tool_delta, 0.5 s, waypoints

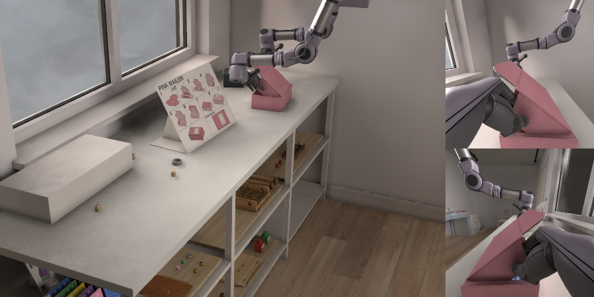R 258 903 2961, 32 76 -56, -59 -30 -75, 0, tips 16 40 123, 21 53 125, 5 54 125, -11 49 122, -29 50 109. L 195 901 2759, 59 76 27, 6 29 -96, 0, tips 18 -37 124, 21 -52 125, 5 -53 125, -11 -52 124, -28 -49 110. Base. Camera 1793, 0 41 91, 100 -1 0

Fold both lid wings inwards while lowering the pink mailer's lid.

R499499502499499501500t505534482i498481491m500482488r500499500l500500500 L499501502502499499500t500501500i500499500m500499500r500499500l500500500 B500500500
